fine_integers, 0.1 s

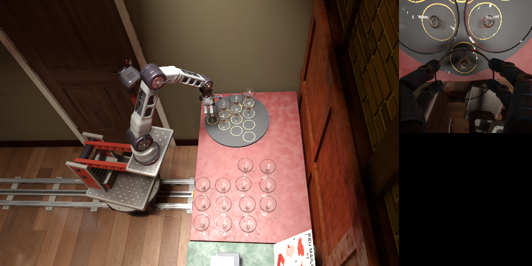R 629 371 125, 4 -2 -100, 21 -98 3, 73, tips 19 -46 146, 18 43 147, -18 43 147, -18 -46 147. Base. Camera 1168 -876 1852, -27 50 -82, 95 28 -13
62940,37128,12470,30975,3345,609,7262,1867,-4581,14645,1842,4281,14666,-1842,4253,14671,-1842,-4618,14656,0,0,0

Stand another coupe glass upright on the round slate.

62923,37155,12436,30683,3294,1098,5769,1847,-3836,14601,1842,2683,14476,-1842,2607,14479,-1842,-2707,14476,0,-5,0
